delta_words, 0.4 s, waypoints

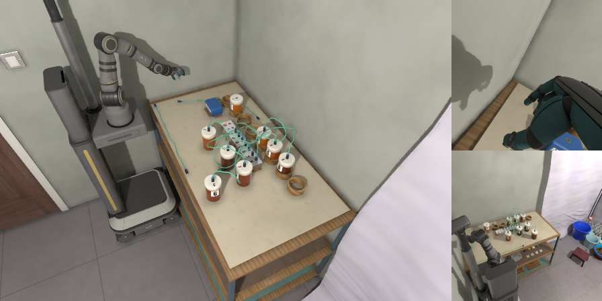R -289 993 1570, 9 91 41, 90 -25 36, 34, tips 13 7 105, 13 70 105, 5 37 63. Base. Camera 1187, 0 73 68, 100 0 0

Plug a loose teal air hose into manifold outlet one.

R left 4 down 26 away 45 tipaway 5 ccw 17 tipleft 5 close 12t499505500i499491500m500500500
